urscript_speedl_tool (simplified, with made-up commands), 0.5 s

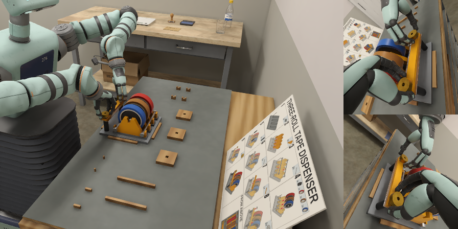R -213 523 802, -1 100 -1, 54 1 84, 31, tips 12 17 104, 20 60 105, 5 61 105. L -180 523 929, 0 100 1, -47 -1 88, 32, tips 13 -17 104, 21 -62 106, 6 -62 106. Base. Camera 621, 3 54 84, 100 -5 0

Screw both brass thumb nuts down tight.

right: speedl(in_tool([0.000, 0.000, 0.000, -0.02, 0.01, -0.88]), a=5)
right: rq_move(159)
right: set_thumb([0.000, 0.000, 0.000])
right: set_index([0.000, 0.000, 0.000])
right: set_middle([0.000, 0.000, 0.000])
left: speedl(in_tool([0.000, 0.001, 0.000, 0.01, 0.00, -0.88]), a=5)
left: rq_move(157)
left: set_thumb([0.000, 0.000, 0.000])
left: set_index([0.000, 0.000, 0.000])
left: set_middle([0.000, 0.002, 0.000])
set_base([0.000, 0.000, 0.000])
